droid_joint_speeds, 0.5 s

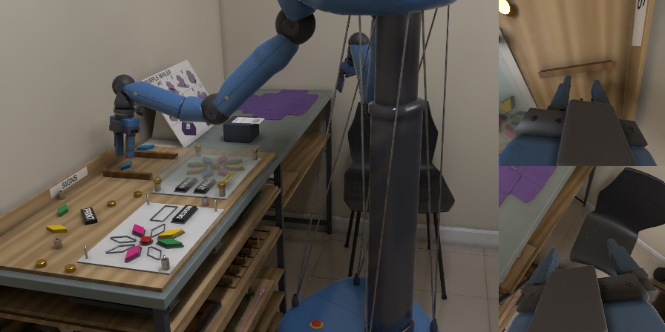R joints 35 7 128 0 -105 -20, 441 -469 971, 41 -28 -87, -29 -94 17, 94. L joints 31 40 69 -8 -105 68, 567 543 913, -2 14 -99, 98 20 1, 41. Torso joints 658. Base. Camera -1111 1428 1533, 71 -61 -35, -66 -75 -5

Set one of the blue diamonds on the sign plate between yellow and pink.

[0.00, 0.00, 0.01, 0.00, 0.00, 0.00, 0.00, -0.23, 0.31, -0.78, -0.05, 0.45, 0.03, 0.56, 0.000, 0.000, 0.000, 0.000]
